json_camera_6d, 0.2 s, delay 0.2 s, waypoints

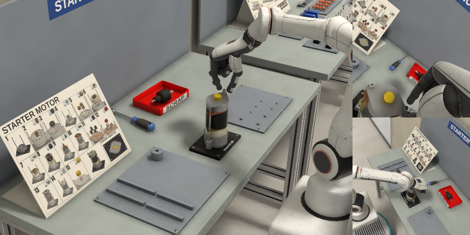R 166 -107 1931, 0 86 51, -86 -27 44, 6, tips 22 47 176, 22 86 178, 9 62 106, -14 57 94, -30 55 85. Base. Camera 1109, 0 -86 -51
{"arm": {"position": [0.166, -0.107, 1.931], "rotation": [-0.518, 0.438, -0.735, -0.855, -0.267, 0.444], "gripper": 0.006, "thumb": [0.022, 0.047, 0.176], "index": [0.022, 0.086, 0.178], "middle": [0.009, 0.062, 0.106], "ring": [-0.014, 0.057, 0.094], "little": [-0.030, 0.055, 0.085]}, "base": [0.000, 0.000, 0.000]}

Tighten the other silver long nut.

{"arm": {"position": [0.165, -0.104, 1.928], "rotation": [-0.529, 0.440, -0.726, -0.849, -0.270, 0.455], "gripper": 0.000, "thumb": [0.022, 0.053, 0.176], "index": [0.023, 0.079, 0.178], "middle": [0.009, 0.062, 0.106], "ring": [-0.014, 0.057, 0.094], "little": [-0.030, 0.055, 0.085]}, "base": [0.000, 0.000, 0.000]}
